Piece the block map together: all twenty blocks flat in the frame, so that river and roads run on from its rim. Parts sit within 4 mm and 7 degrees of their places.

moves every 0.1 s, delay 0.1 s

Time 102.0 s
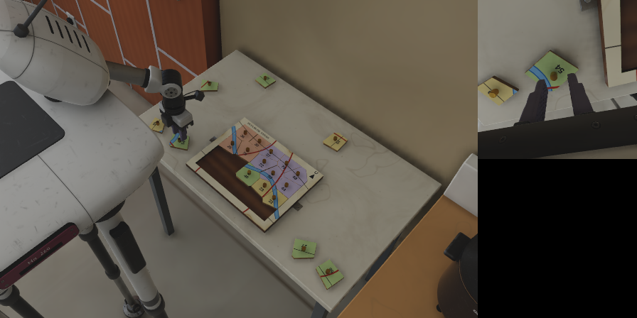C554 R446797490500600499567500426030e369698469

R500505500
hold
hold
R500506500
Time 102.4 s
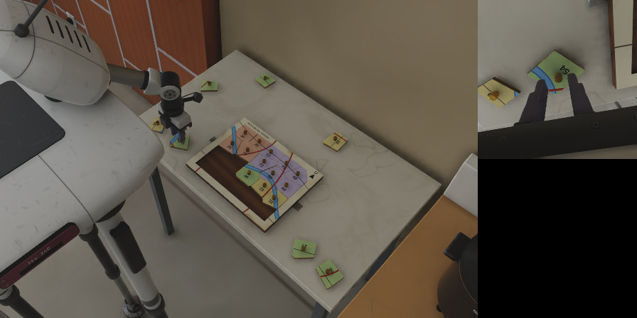C554 R446798490499600499567500426030e369698469

R500511499500500499500
R501512499
R500509500500500500470
R500505500
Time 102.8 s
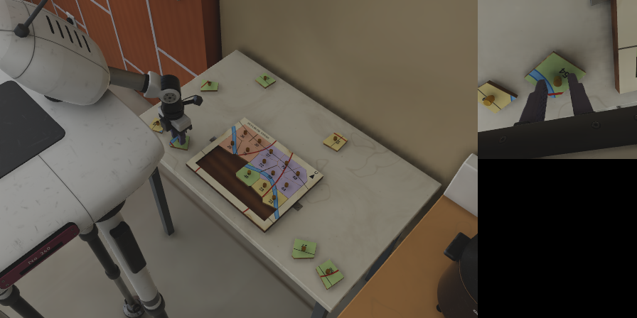C554 R446803489500600499567499426030e369701471

hold
hold
hold
hold
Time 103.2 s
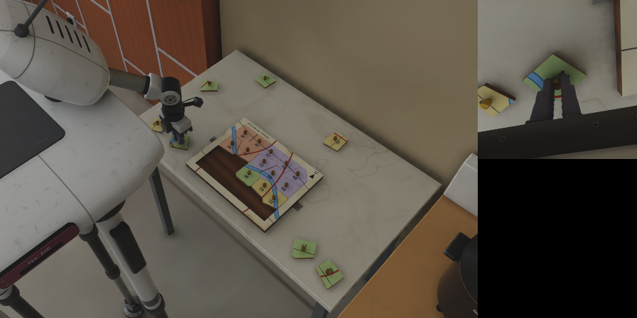C554 R446803489500600499567499426011e369702471

R500499500
R500492500
R502483500500502500500
R509478496500513500500
R517477491500525500500e509491504
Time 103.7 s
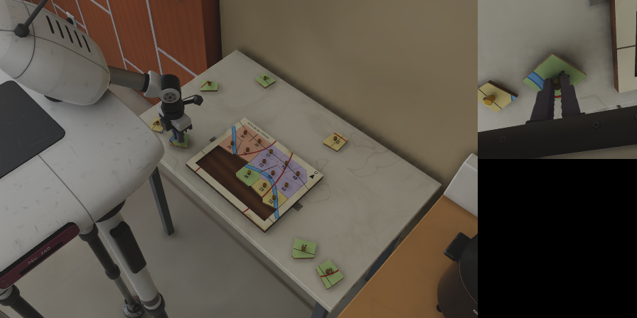C554 R448797489500600499561499421011e370698470

R526484486500536500500
R532492484500542500500
R535498482500545500500
R536500481500545500500
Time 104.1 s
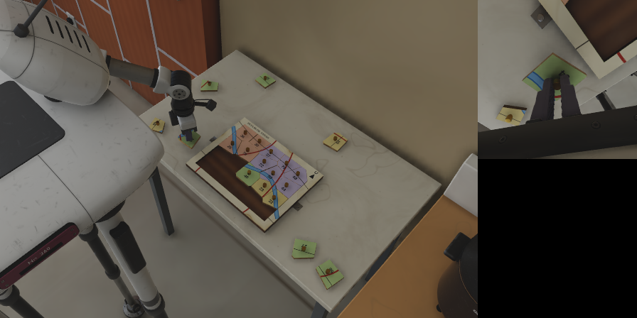C554 R461793482500600499505499400011e379697477

R536500481500545500500
R535500482500545500500
R535500482500545500500
R535500482500545499500
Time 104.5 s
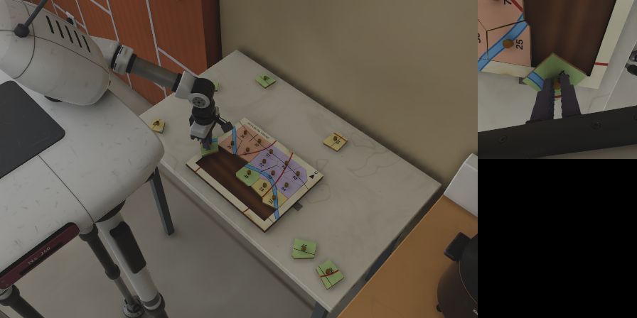C554 R474793475499600499447499415011e395699488

R533502483500543499500
R530504484500539500500
R522508488500530500500
R514511493500519500500
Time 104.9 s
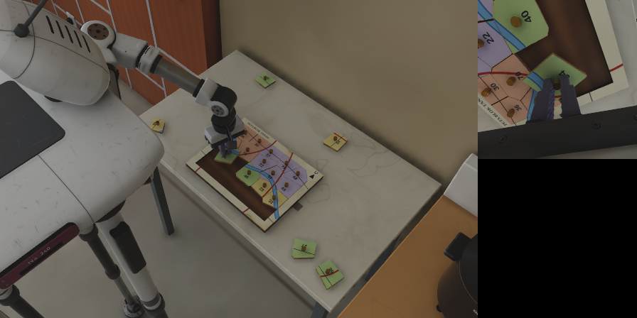C554 R488794468499600499408499462011e410702494

R506510497500509500500
R502508499
R500504500
R500501500
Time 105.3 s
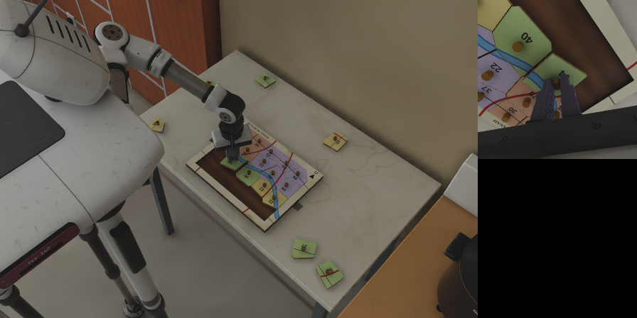C554 R490798466499600499404499473011e413704495

hold
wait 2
R499501500
R499502499500501500500
R499503499
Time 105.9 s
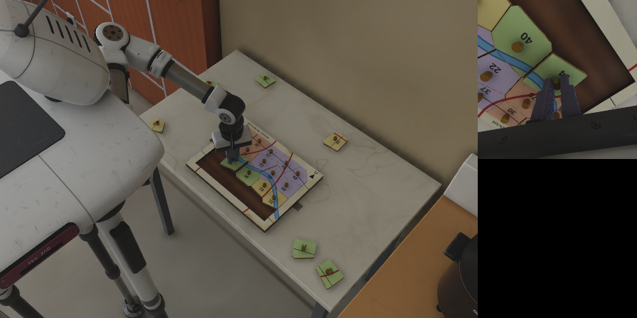C554 R490799466499600499404499474011e413705495

R500505500
R501505500
R502504501
R502503501
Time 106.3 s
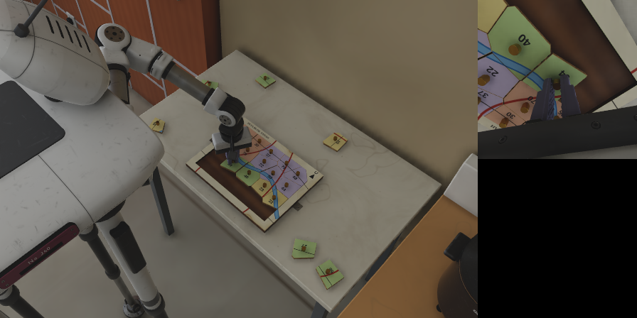C554 R491801466499600500403499474011e413706495

R501503500
R501502500500500500519
hold
R500500500
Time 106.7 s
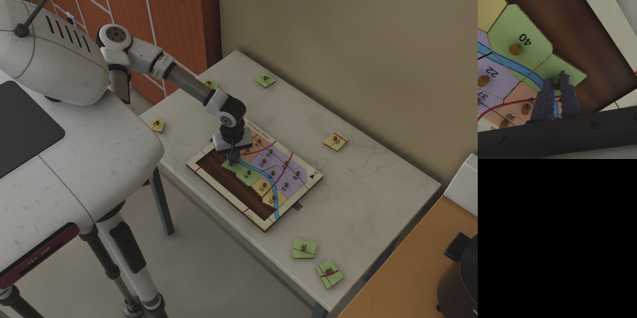C554 R491801467499600499403499474014e414706496

hold
hold
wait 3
R499492501
R498484503
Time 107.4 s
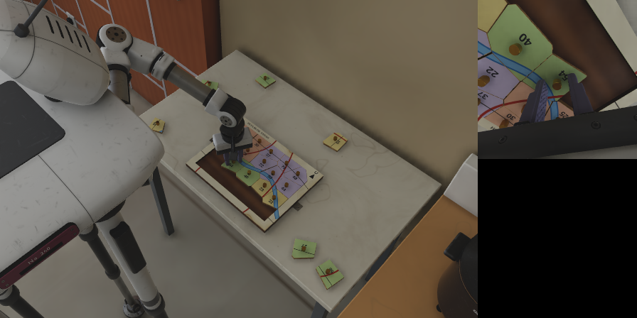C554 R491801466499600499403499474030e413705495

R492482512500498500500
R483485524500495500500
R475491537500493500500
R469496547500491500500e458498484
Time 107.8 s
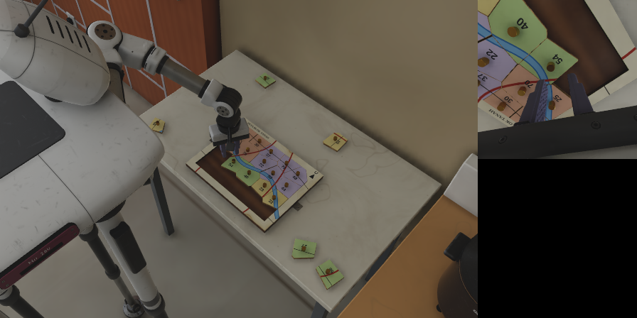C554 R484794477499600500405499468030e402701491

R465499551500490500500e460502483
R464500551500491500500
R464501551500491500500
R465501552500490500500
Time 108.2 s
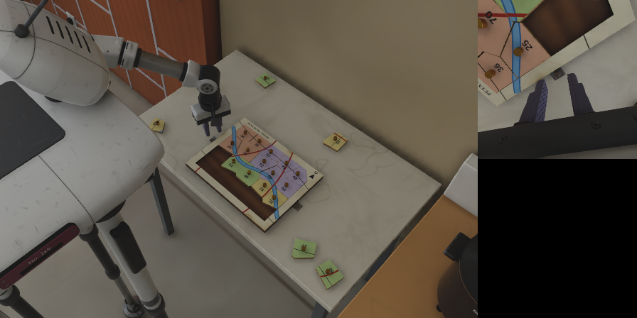C554 R471794496500600499410499456030e387702484

R465500552500490501500
R464500551501491501500
R464500551501491500500
R465500551501490500500
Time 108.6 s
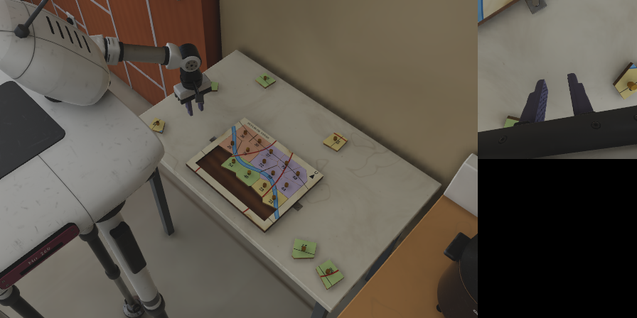C554 R454794522500600499418499442030e380704480

R465500551500490500500
R466500550501491500500
R468501546501492501500
R472503541501492501500
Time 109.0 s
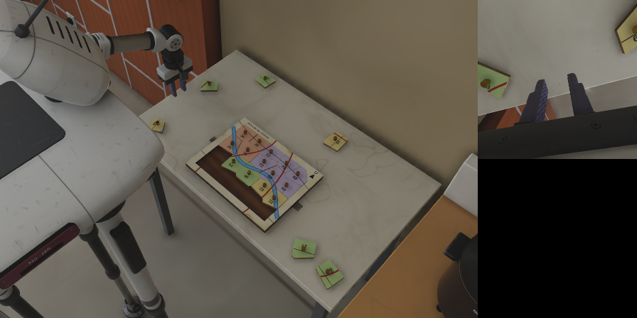C554 R439794543500600499427499431030e380708481

R480506530500494500500
R488509518500497500500
R495510509
R499508503
